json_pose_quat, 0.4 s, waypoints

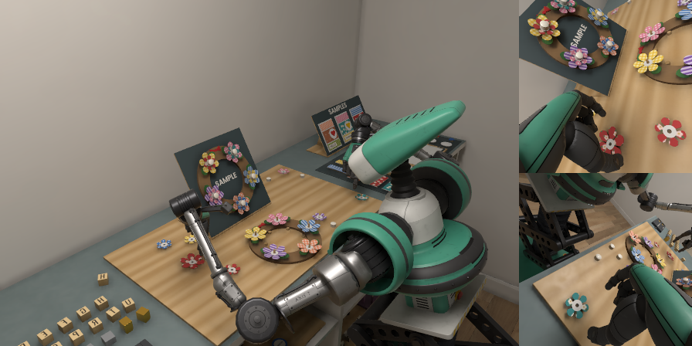R 410 -291 81, -1 1 -100, -33 94 2, 44, tips 15 7 125, 14 87 126, 7 44 74, -10 40 66, -21 39 59. L 544 347 95, 0 0 -100, -64 77 0, 43, tips 15 -7 125, 15 -87 126, 6 -43 74, -10 -40 66, -22 -40 59. Base. Camera -261 983 829, 60 -66 -45, -75 -67 -2
{"right": {"position": [0.410, -0.291, 0.081], "rotation": [0.002, 0.169, -0.986, -0.008], "gripper": 0.044, "thumb": [0.015, 0.007, 0.125], "index": [0.014, 0.087, 0.126], "middle": [0.007, 0.044, 0.074], "ring": [-0.010, 0.040, 0.066], "little": [-0.021, 0.039, 0.059]}, "left": {"position": [0.544, 0.347, 0.095], "rotation": [0.001, 0.342, -0.940, -0.001], "gripper": 0.043, "thumb": [0.015, -0.007, 0.125], "index": [0.015, -0.087, 0.126], "middle": [0.006, -0.043, 0.074], "ring": [-0.010, -0.040, 0.066], "little": [-0.022, -0.040, 0.059]}, "base": [0.000, 0.000, 0.000]}

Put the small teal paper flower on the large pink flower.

{"right": {"position": [0.398, -0.291, 0.056], "rotation": [0.004, 0.267, -0.964, -0.008], "index": [0.015, 0.087, 0.126], "middle": [0.007, 0.044, 0.073]}, "left": {"position": [0.544, 0.347, 0.094], "little": [-0.021, -0.040, 0.059]}}
